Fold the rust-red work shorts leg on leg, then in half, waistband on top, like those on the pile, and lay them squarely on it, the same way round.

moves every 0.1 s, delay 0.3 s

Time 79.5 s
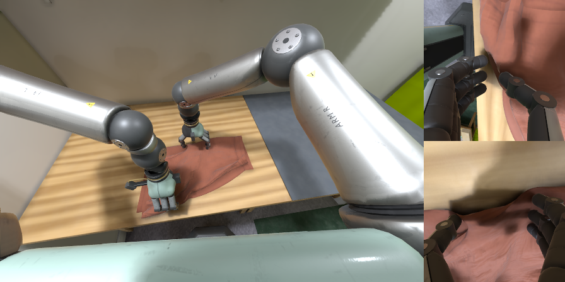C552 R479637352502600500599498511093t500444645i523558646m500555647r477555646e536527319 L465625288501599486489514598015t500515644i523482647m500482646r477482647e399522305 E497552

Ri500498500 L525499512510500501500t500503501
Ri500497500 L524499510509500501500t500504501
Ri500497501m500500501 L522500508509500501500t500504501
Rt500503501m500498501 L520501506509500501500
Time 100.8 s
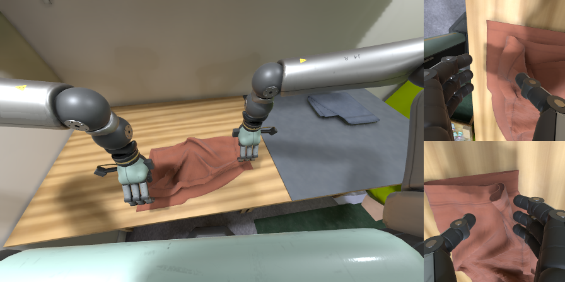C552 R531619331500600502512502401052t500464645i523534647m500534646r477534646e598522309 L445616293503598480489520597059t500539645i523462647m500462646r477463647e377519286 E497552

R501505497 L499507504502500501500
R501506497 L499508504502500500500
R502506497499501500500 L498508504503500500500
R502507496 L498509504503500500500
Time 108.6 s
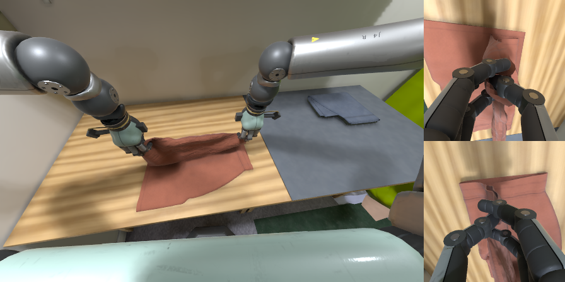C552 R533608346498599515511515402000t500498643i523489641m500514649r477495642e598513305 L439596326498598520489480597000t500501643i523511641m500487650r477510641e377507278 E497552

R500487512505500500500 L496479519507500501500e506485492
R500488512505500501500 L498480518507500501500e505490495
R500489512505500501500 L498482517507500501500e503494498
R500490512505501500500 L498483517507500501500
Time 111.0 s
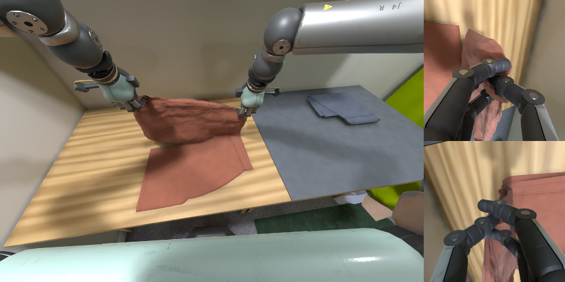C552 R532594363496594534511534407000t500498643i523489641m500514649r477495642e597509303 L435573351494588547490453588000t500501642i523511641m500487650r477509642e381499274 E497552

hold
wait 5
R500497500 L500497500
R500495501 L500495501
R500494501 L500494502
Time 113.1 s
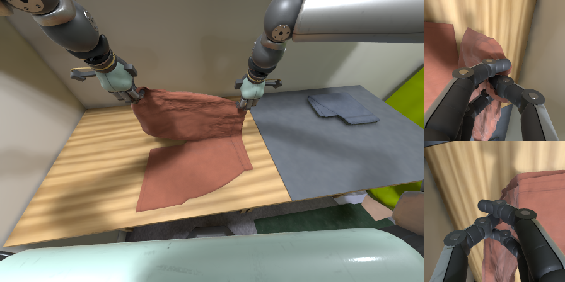C552 R531588366496594534510534407000t500498643i523489641m500514649r477495642e595507303 L435567355494588547490453588000t500501642i523511641m500487650r477509642e383497274 E497552

hold
L500499498
L500498498
L500498498
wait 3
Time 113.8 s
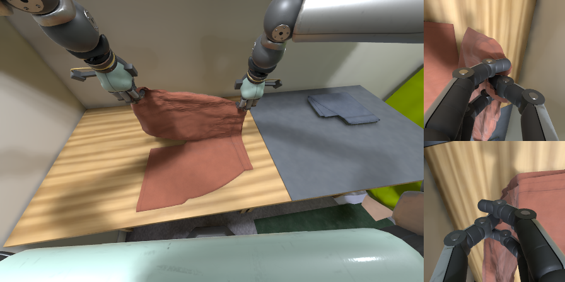C552 R531588366496594534510534407000t500498643i523489641m500514649r477495642e595507303 L435567354494588547490453588000t500501642i523511641m500487650r477509642e383497274 E497552

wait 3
R501501498 L500502498e501499500
R501503497 L500506497
R501504496 L500510496499500500500
R500505496501500500500 L500513496
R500507496 L501514496499500500500
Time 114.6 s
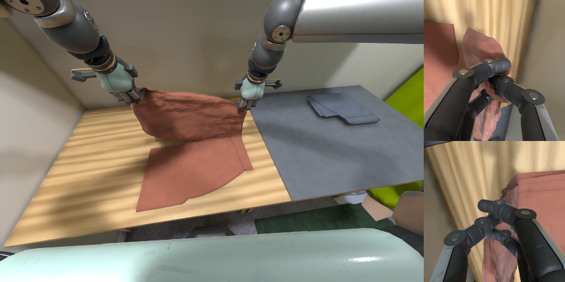C552 R531589366496594534511534407000t500498643i523489641m500514649r477495642e595507303 L435568354494588547490453588000t500501642i523511641m500487650r477509642e383497274 E497552

R501508496 L501515495499500500500
R502508496501500500500 L501517495499500499500
R501509495 L501518495499500499500
R500509495 L501518495498500500500
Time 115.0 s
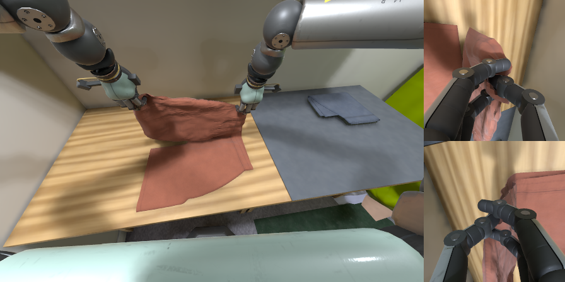C552 R531592364496594535511535407000t500498643i523489641m500514649r477495642e596509303 L435575353494589545490455589000t500501642i523511641m500487650r477509642e382499276 E497552

R501509495501500501500 L500518495498500500500e501505506
R501508496e502502500 L501517495e500504505
R501508495 L501516494499500499500
R501506496501500500500 L501514495
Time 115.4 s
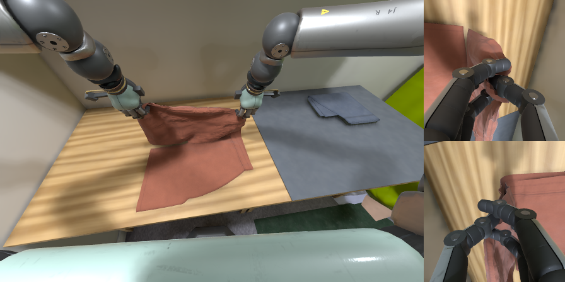C552 R531596363496593536510536407000t500498643i523489641m500514649r477495642e598511304 L436583351495590543490457590000t500501642i523511641m500487650r477509642e381502278 E497552

R501506496 L500513496499500500500
R500505497 L501511497
R501504498 L501508497499500500500
R501502498
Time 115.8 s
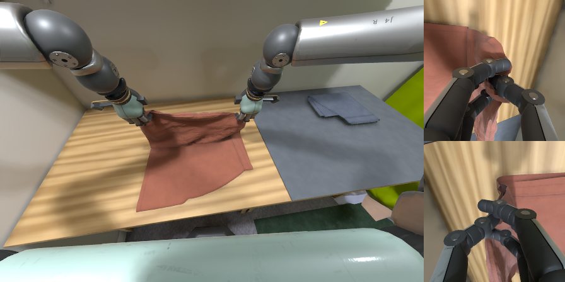C552 R531600362496593537510537408000t500498643i523489641m500514649r477495642e598512304 L436590350495591541489459590000t500501642i523511641m500487650r477509642e381504280 E497552

hold
L500499499
hold
hold
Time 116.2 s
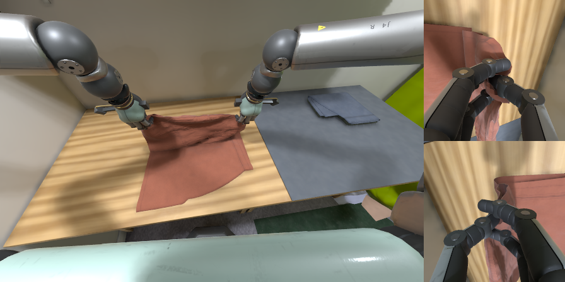C552 R531601361495593537510537408000t500498643i523489641m500514649r477495642e598512304 L436593349495591540490459591000t500501642i523511641m500487650r477509642e381505281 E497552

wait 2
R500499499501500500500
B498500500
B489499500
B474498500
B459497500
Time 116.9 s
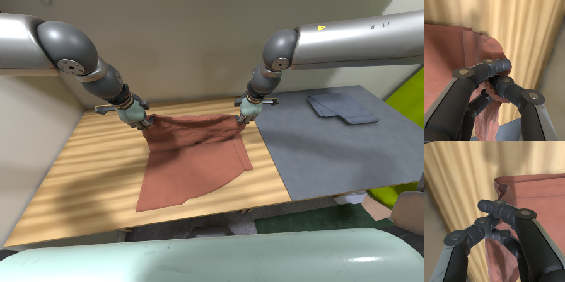C552 R531601361496593537510538408000t500498643i523489641m500514649r477495642e598512304 L436593349495591540490459591000t500501642i523511641m500487650r477509642e381505280 E497552

B452497500
B455497500
B466497500
B482498500
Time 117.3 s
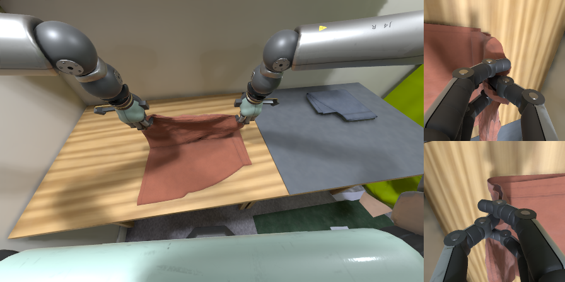C553 R531601360496593537510537408000t500498643i523489641m500514649r477495642e599512299 L436593348495592540490460591000t500501642i523511641m500487650r477509642e381505276 E497552

hold
hold
hold
hold
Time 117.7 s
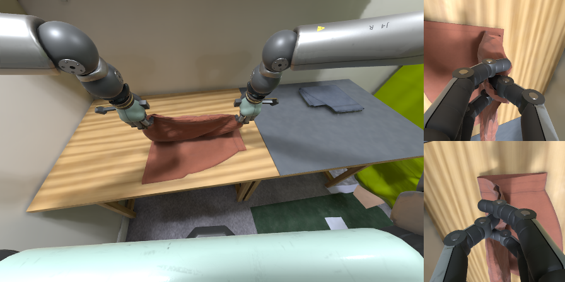C552 R531601362495592538510538408000t500498643i523489641m500514649r477495642e598513307 L436592351495591541489459591000t500501642i523511641m500487650r477509642e381506283 E497552

hold
hold
hold
hold
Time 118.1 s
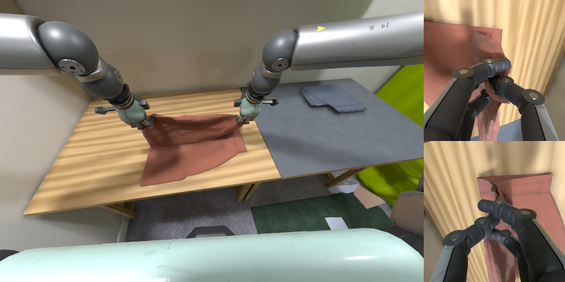C552 R531601361496593537510538408000t500498643i523489641m500514649r477495642e599512304 L436593349495591540490460591000t500501642i523511641m500487650r477509642e381505280 E497552

hold
hold
hold
hold
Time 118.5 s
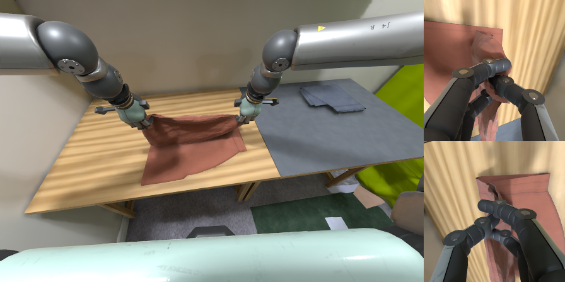C552 R531601361495593537510538408000t500498643i523489641m500514649r477495642e598512304 L436593349495591540489459591000t500501642i523511641m500487650r477509642e381505281 E497552

hold
hold
hold
hold
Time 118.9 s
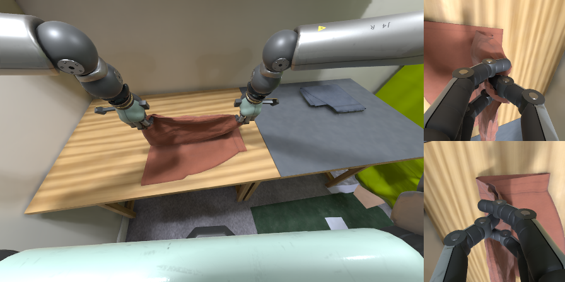C552 R531601361495593537510538408000t500498643i523489641m500514649r477495642e598512304 L436593349495591540490459591000t500501642i523511641m500487650r477509642e381505281 E497552

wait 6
R501501497 L501502496
R501504495 L501505492499500500500
R501506493 L501507490
R501506493 L502508489498500500500
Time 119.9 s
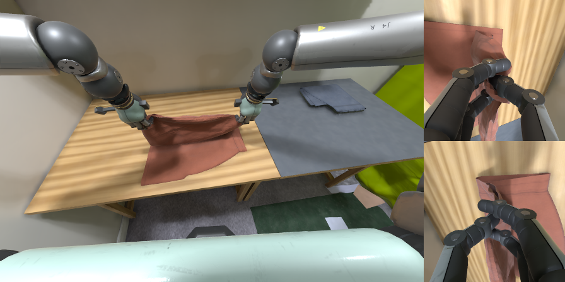C552 R531601361495593537510538408000t500498643i523489641m500514649r477495642e599512304 L436593349495591540490459591000t500501642i523511641m500487650r477509642e381505281 E497552

R501507492 L502510487498500500500
R501509491499500500500 L502512486498500499500
R501510491 L502513485498500499500
R501511491 L502514484497500500500
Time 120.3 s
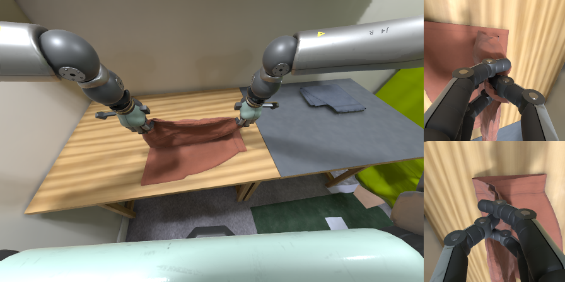C552 R532604359495593537510538408000t500498643i523489641m500514649r477495642e599514304 L436596345495592538490462592000t500501642i523511641m500487650r477509642e380507281 E497552

R501512491 L502515483497500500500
R502513490 L502516483497500500500
R502513490 L502517483497500499500
R501513490499500500500 L502517483497500499500e502506505
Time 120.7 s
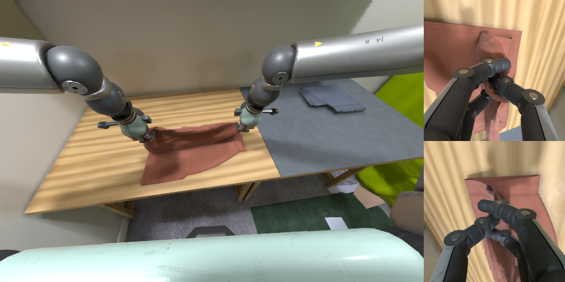C552 R532608356495593537511537408000t500498643i523489641m500514649r477495642e600516305 L437602340496594535489465593000t500501642i523511641m500487650r477509642e379509282 E497552

R501514491 L502518483497500500500
R501514492 L502518483497500500500e499512507
R502514492 L503518483497500499500e495519507
R502514492499500499500 L502518484497500499500e496518507
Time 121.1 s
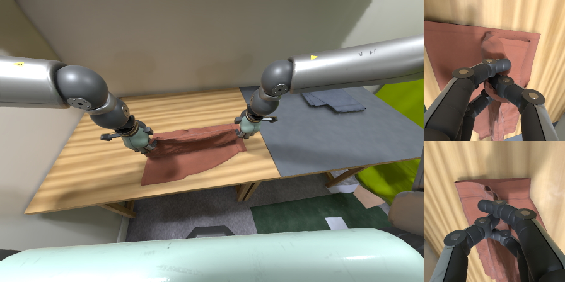C552 R532614352496593536511536407000t500498643i523489641m500514649r477495642e601519306 L438610333497595531489469594000t500501642i523511641m500487650r477509642e379511283 E497552

R501514493 L501517485497500500500
R501514493 L502517485497500500500
R501513494 L502516486498500500500
R501512494e498505503 L502515487498500500500
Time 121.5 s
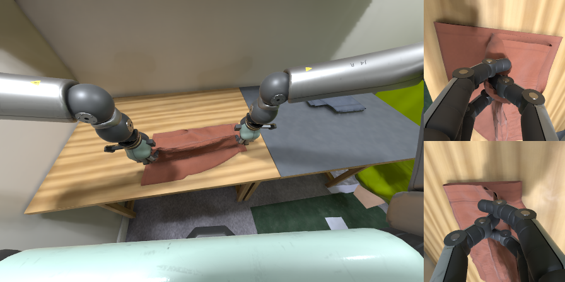C552 R533621349496594535511535407000t500498643i523489641m500514649r477495642e601522307 L438618326497596527489473596000t500501642i523511641m500487650r477509642e377517286 E497552

R501511495 L501514488498500499500
R501510495 L501513489498500499500e499514504
R501510496499500500500 L501512491498500500500e498516505
R501509497 L501511492498500500500e498515504
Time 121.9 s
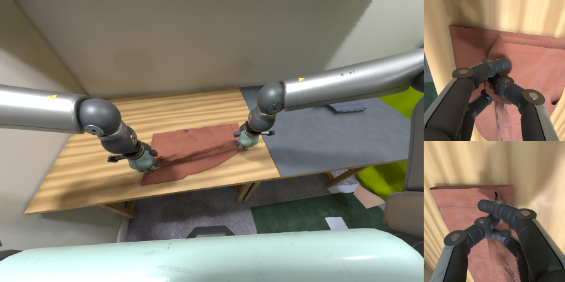C552 R533627346496594535511535407000t500498643i523489641m500514649r477495642e600525309 L439626319497597522489477597000t500501642i523511641m500487650r477510642e378522289 E497552

R501507497 L501509493
R501505497 L500507494499500500500
R501503498
hold
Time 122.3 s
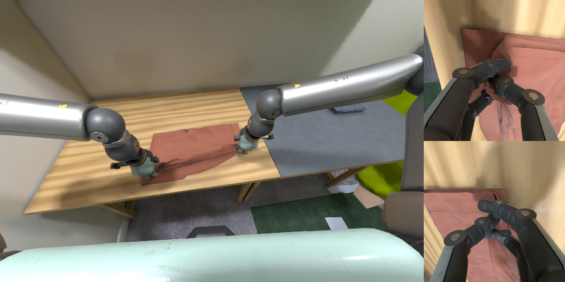C552 R533632345496594534511534407000t500498643i523489641m500514649r477495642e600527310 L439632316498598520489480597000t500501642i523511641m500487650r477510642e377528291 E497552

hold
R500499499
Rt500517490i500501501m500478492 Li500499500m500523490r500501499
Rt500506495i500511504m500488495r500509503 Lt500496496i500489504m500513494r500490503
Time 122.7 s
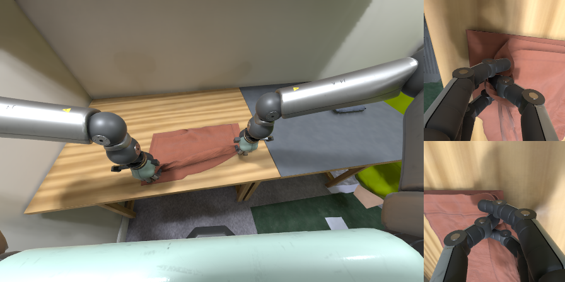C552 R533633345496594534511534407000t500498643i523489641m500514649r477495642e600528310 L439633315498598519489481598000t500501642i523511641m500487650r477510642e377528291 E497552

R500499499500501500500t500483501i500529507m500506498r500524505 Lt500518502i500474506m500492497r500471506
R500499498499501500500t500470502i500540505m500516498r500536504 L501499497t500531503i500463505m500487497r500459505
R500499497t500469502i500530502m500516498 L501499496499500500500t500531503i500469502m500479497
R501499496498500500500t500476501i500519500m500516499r500519500 L501499496498501499500t500524501i500482501
R501498496497500500500t500487500i500512500 L501498497t500513500i500487500r500491499
R500498496497500500500t500494500i500507500m500505500 L500498497498500500500m500496500
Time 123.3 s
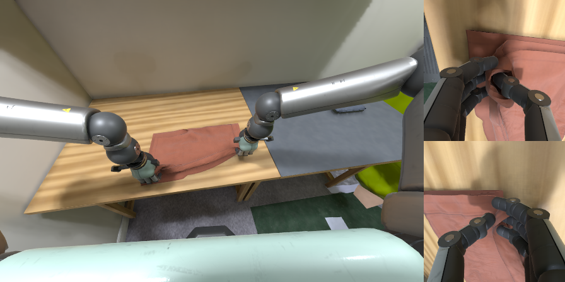C552 R533633344497594533510533406024t500481645i523519647m500523647r477521647e599528310 L440633314498598519489481598022t500519645i523483646m500479647r477480647e377528291 E497552

R500498497498500500500 L500499496
R501498497498500500500 L501499496498500500500t500501500r500499500
R501498497497500499500 L501498496
R500499496497500499500 L501498497498500500500
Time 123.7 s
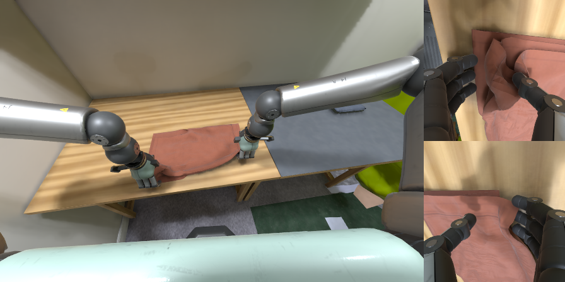C552 R534632343497596529510530405052t500464645i523533647m500534647r477534646e600527310 L440633313498599516489484598052t500536645i523467647m500466646r477466646e377528291 E497552

R500499496498500500500 L501499496
R500498496498500500500 L501499496498500500500
R501498496497500500500 L501498496
R501498497 L500498497499500499500
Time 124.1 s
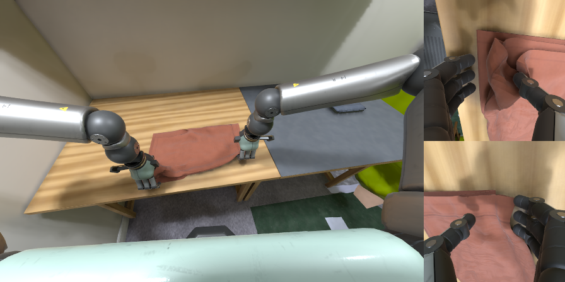C552 R534632342497597526510526404053t500464645i523534647m500534647r477534646e599527310 L440632312498599513489487599053t500536645i523466647m500465646r477466646e377528291 E497552

R501499497498500500500 L500499496498500499500
R500498496497500499500 L501499496498500500500
R500498496497500499500 L501498496498500500500
R500499496498500500500 L501498496
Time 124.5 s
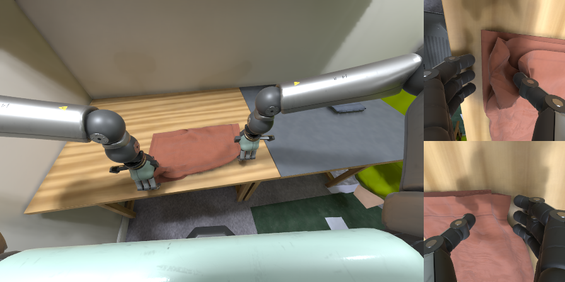C552 R534632340497597522510523403053t500464645i523534647m500534647r477534646e599527310 L440632311499599511489489599053t500536645i523466647m500465647r477466646e376528290 E497552

R501498497498500500500 L500498497499500500500
R501493497 L500493498499500500500
R501488499 L500488499
R500486499 L501486499
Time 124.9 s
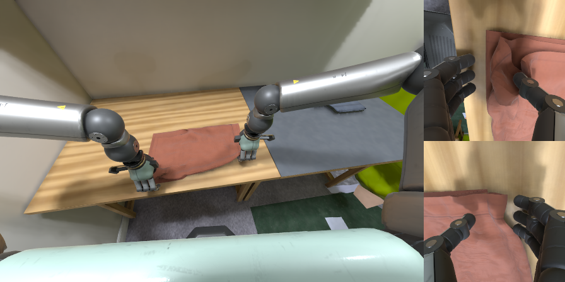C552 R534631339498598519510519402053t500464645i523534647m500534647r477534646e599526310 L440632309499600508489492599053t500536645i523466647m500465646r477466646e376528290 E497552

R500485498e499490497 L500486499
R500485499e499490497 L500486499
R500487499e500492497 L500486499
R500492499 L501491499
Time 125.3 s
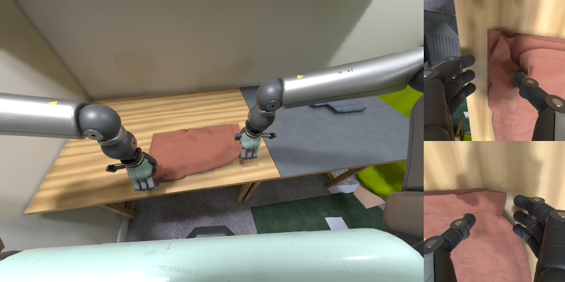C552 R534627339498598518510518402053t500464645i523534647m500534647r477534646e600523309 L440627309499600507489493599053t500536645i523466647m500465647r477466646e376525288 E497552

hold
L500500499
hold
hold
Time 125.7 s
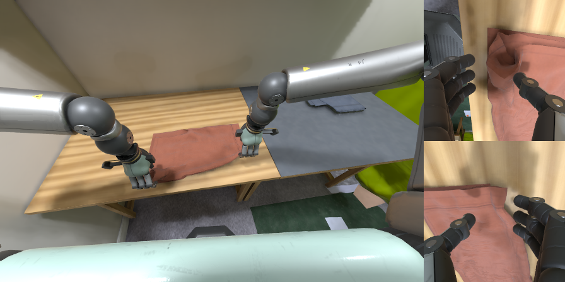C552 R534622339498598518510518402053t500464645i523534647m500534647r477534646e600521308 L440623309499600508489492599053t500536645i523466647m500465647r477466646e375523287 E497552

R500499499
R497498501499497500500t500497500i500503500m500503500r500504500 L500499500
R491497504498493499500t500493500i500507500m500507500r500507500 L499499503
R485496507498490499500t500490500i500510500m500510500r500510500 L498499506499500500500
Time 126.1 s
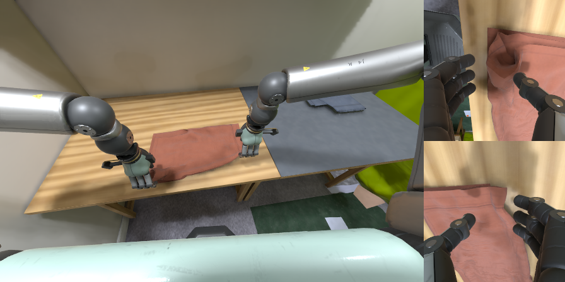C552 R534622339498598518510518402053t500464645i523534647m500534647r477534646e600521308 L440623309499600507489493599053t500536645i523466647m500465646r477466646e375523287 E497552

R483495508498489499500t500488500i500511500m500511500r500511500 L498500507
R482495508498488499500t500488500i500512500m500511500r500512500 L498500507499500500500
R482496507498487499500t500489500i500511500m500511500r500511500 L498500507
R481496508498487499500t500492500r500507500 L498500508499500500500
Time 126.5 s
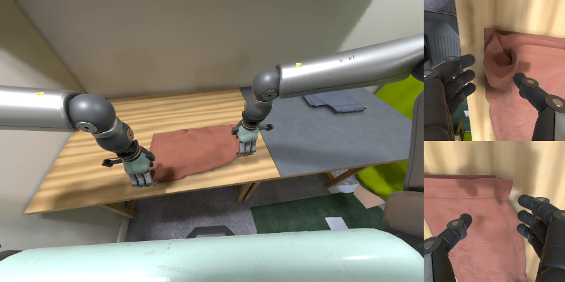C552 R529621342498599514523514404070t500456645i523544647m500544647r477544647e595520310 L439623311499600506489494599053t500536645i523466647m500465647r477466646e375523287 E497552

R481496509498486499500 L498500508
R481497509497486498500 L498500507499500500500
R480497509497486498500 L498500507
R480497510498485499500 L499500507499499500500
